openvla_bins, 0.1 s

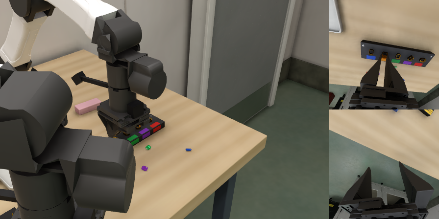R -177 202 473, -4 83 56, 9 -55 83, 75. L -120 51 851, -1 85 53, 70 -38 61, 13. Camera 1400, 2 -84 -54

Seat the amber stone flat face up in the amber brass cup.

128 128 128 128 128 128 255 128 129 129 129 128 127 43
